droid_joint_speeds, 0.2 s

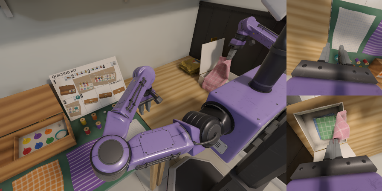R joints 129 95 73 110 -22 -136 76, 387 -433 243, 1 20 -98, 6 98 20, 2. L joints 152 83 40 137 -40 -113 89, 347 287 180, 0 0 -100, -1 100 0, 29. Torso joints 691. Base. Camera -65 541 717, 64 -38 -67, -53 -85 -2

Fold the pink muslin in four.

[-0.03, 0.09, -0.09, -0.10, -0.18, 0.03, -0.29, 1.00, 0.00, 0.00, 0.00, 0.00, 0.00, 0.00, 0.00, 0.70, 0.000, 0.000, 0.000, 0.00]
